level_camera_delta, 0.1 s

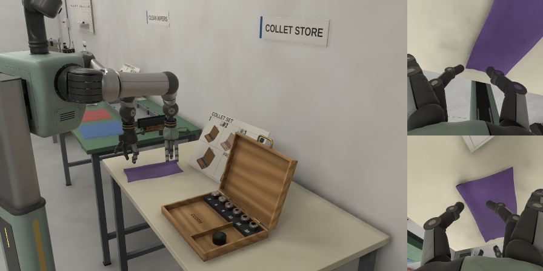R -168 720 1732, -3 100 2, 15 2 -99, 42, tips 0 -31 145, 23 101 131, 0 29 146, -23 102 130. L -360 720 1672, -1 100 -3, 67 -2 -74, 42, tips 0 31 145, 23 -103 129, 0 -29 147, -23 -102 130. Base. Camera 788, 0 34 94, 100 1 0

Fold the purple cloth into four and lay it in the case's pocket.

R488501474501530504501t500499500i500502498m500500500r500500500 L519500507497470501501t500500500i500500500m500499500r500500500 B500500500
